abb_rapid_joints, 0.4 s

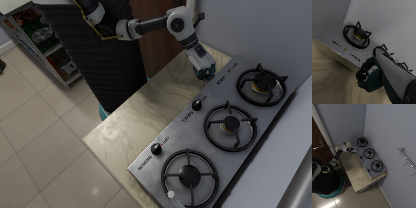R joints 15 1 92 -20 -75 34, 511 -290 109, 0 0 -100, 83 -56 0, 28, tips 15 24 124, 23 69 125, 6 67 125, -10 41 57, -22 41 51. Torso joints 449. Base. Camera 461 -792 683, -16 51 -84, 98 15 -9
MoveAbsJ [14.6,0.6,91.6,-19.5,-75.3,33.6], vmax, fine, tool0;
g_MoveTo 28.4;
Set_thumb [15.2,24.4,124.4];
Set_index [23.5,68.6,125.3];
Set_middle [5.7,66.9,125.4];
Set_ring [-10.3,41.2,56.8];
Set_little [-21.7,40.9,51.2];
Set_torso [448.9];
Set_base [0.0,0.0,0.0];

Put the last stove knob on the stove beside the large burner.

MoveAbsJ [34.3,-6.9,60.1,-38.1,-75.9,62.3], vmax, fine, tool0;
g_MoveTo 13.4;
Set_thumb [16.2,38.5,121.2];
Set_index [22.7,61.7,123.5];
Set_middle [5.6,60.5,123.3];
Set_ring [-10.2,43.0,55.9];
Set_little [-21.5,41.3,51.1];
